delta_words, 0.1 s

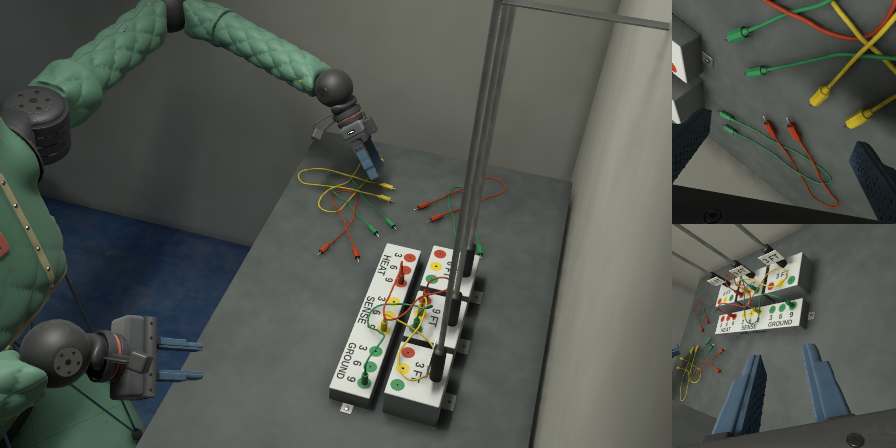R -197 942 721, 74 56 38, 7 50 -87, 30. L 109 1156 1446, 48 75 -45, 16 43 89, 110. Base. Camera 1249, 1 68 74, 100 -1 0

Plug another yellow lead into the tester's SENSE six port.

R right 0 L right 2 down 8 away 9 tipaway 6 cw 3 tipright 1 B500500500
